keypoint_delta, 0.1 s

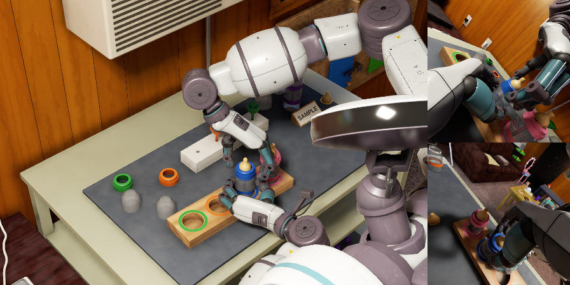R 93 1141 1228, 2 100 0, 93 -1 -37, 63, tips 22 16 153, 30 100 155, 6 100 154. L 91 1194 1217, -11 22 97, 99 0 11, 44, tips 22 -25 153, 29 -89 154, 6 -90 154. Base. Camera 1269, 1 66 76, 100 -1 0

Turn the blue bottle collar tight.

R500501499504500499495500502t500502500i500498500m500498500 L500500500485500499515500502t503467491i500522494m501511497 B500500500
